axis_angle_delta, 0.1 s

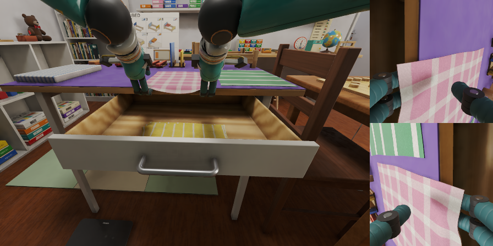R 668 -38 802, 79 0 -62, -62 -1 -79, 44, tips 0 -31 146, 12 29 147, -12 30 147. L 676 153 802, 79 2 -62, 62 1 79, 43, tips 0 30 146, 12 -30 147, -12 -30 146. Base. Head 3 29. Camera 184 5 918, 88 4 -48, 5 -100 0

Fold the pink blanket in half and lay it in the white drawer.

right position: 0.5 -0.1 0.1; rotation: 0.30 -0.09 0.95 0.1; gripper: 4.4; thumb: 0.0 0.0 0.0; index: 0.0 0.0 0.0; middle: 0.0 0.0 0.0
left gripper: 4.4; thumb: 0.0 0.0 0.0; index: 0.0 0.0 0.0; middle: 0.0 0.0 0.0
base: 0.0 0.0 0.0
head: 0.0 -0.1
